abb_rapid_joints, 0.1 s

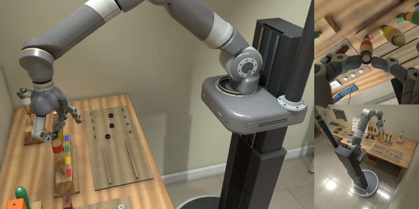R joints 9 44 10 78 -27 69 111, 712 -24 1109, 1 0 -100, -60 -80 0, 16, tips 0 -21 158, 30 101 173, 0 18 160, -30 101 173. Torso joints 917. Base. Camera 631 819 1721, -26 -80 -54, -95 31 1
MoveAbsJ [8.5,43.7,10.2,78.1,-27.2,68.6,111.2], vmax, fine, tool0;
g_MoveTo 15.8;
Set_thumb [0.0,-21.1,158.0];
Set_index [30.3,101.3,173.5];
Set_middle [0.0,18.0,159.8];
Set_ring [-30.3,100.8,173.0];
Set_torso [916.6];
Set_base [0.0,0.0,0.0];

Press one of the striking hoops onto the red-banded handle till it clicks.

MoveAbsJ [8.6,43.5,10.2,78.9,-27.0,67.9,111.5], vmax, fine, tool0;
g_MoveTo 0.6;
Set_thumb [0.0,-0.1,144.0];
Set_index [30.3,102.3,172.5];
Set_middle [0.0,-14.0,136.8];
Set_ring [-30.3,101.8,173.0];
